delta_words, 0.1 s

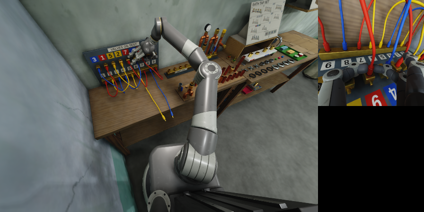R -130 520 772, -51 86 9, -77 -40 -50, 8, tips 0 -17 157, 30 96 176, 0 13 158, -30 97 176. Base. Camera 693, 0 83 56, 100 0 0

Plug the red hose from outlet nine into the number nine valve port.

R left 1 up 1 away 1 tipaway 0 close 1t500498500i500500499m500500500r500500500 B501500500
